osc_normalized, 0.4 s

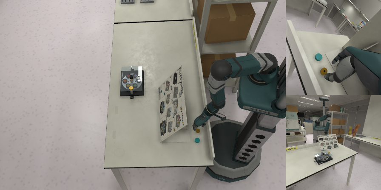R 311 261 964, 0 0 -100, 72 69 0, 25, tips 15 19 125, 15 74 126, 6 44 74. Base. Camera 341 1030 2565, 21 -48 -85, -95 -31 -6

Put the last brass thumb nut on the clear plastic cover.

[0.008, 0.000, -0.254, 0.000, 0.000, 0.000, 0.49, 0.000, 0.000, 0.000, 0.000, 0.000, 0.000, 0.000, 0.000, 0.000, 0.000, 0.000, 0.000]
